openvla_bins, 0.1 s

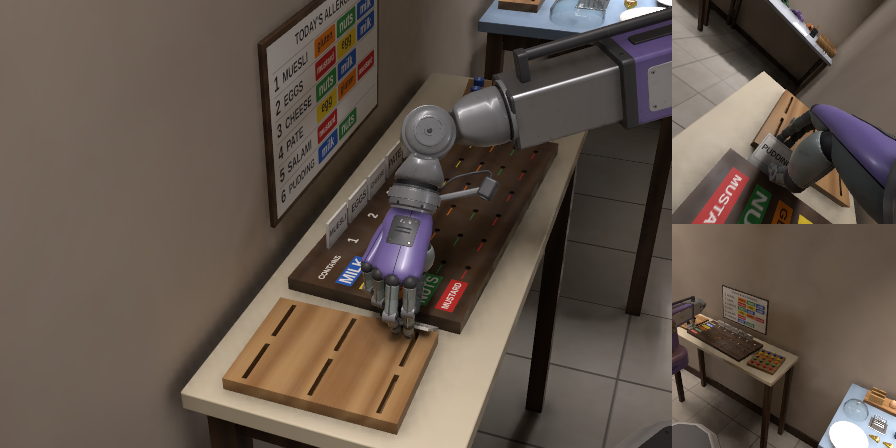R 91 117 1134, 3 84 54, -38 50 -78, 31, tips 15 24 122, 24 71 123, 7 70 123, -9 31 78, -18 32 70. Base. Camera 742, -2 -84 -54

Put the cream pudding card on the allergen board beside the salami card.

128 127 128 128 128 128 84 128 128 128 128 128 128 128 128 128 128 128 128 128 128 128 128 128 128
